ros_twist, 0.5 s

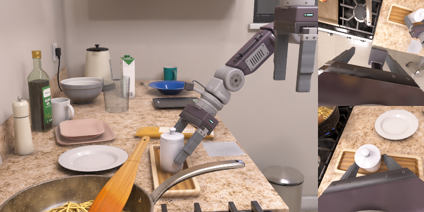R 700 45 54, 63 23 -74, 34 -94 0, 84. L 484 279 299, 0 0 -100, 0 -100 0, 110. Camera 802 1035 447, -6 -97 -25, -100 7 0

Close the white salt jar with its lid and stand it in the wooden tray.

right_twist: {linear: {x: -0.046, y: -0.016, z: 0.056}, angular: {x: 0.00, y: 0.00, z: 0.00}}
right_gripper: {position: 0.084}
left_twist: {linear: {x: 0.000, y: 0.000, z: 0.000}, angular: {x: 0.00, y: 0.00, z: 0.00}}
left_gripper: {position: 0.110}
